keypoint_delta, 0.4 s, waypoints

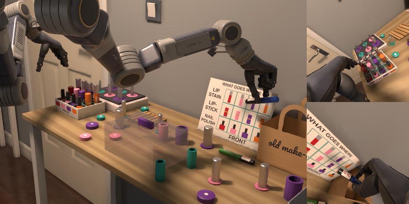R 335 354 1060, 19 94 -29, 83 0 55, 5, tips 16 33 124, 16 60 125, 6 45 62, -10 43 55, -22 42 51. L -379 347 1381, 0 100 0, -70 0 -71, 96, tips 15 12 123, 21 -106 124, 4 -106 125, -13 -107 122, -28 -104 102. Base. Camera 539, 1 33 94, 100 -2 0

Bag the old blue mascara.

R580454445514487475509486465t501512496i502488496m500500500r500500500l501500500 L500500500 B500500500
